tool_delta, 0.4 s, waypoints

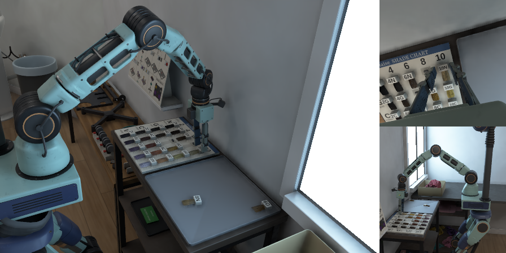R 81 711 1155, 7 100 3, 47 -1 -88, 42. Base. Camera 760, 3 48 88, 100 -5 0

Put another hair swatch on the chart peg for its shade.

R503536487498497535495 B500500500
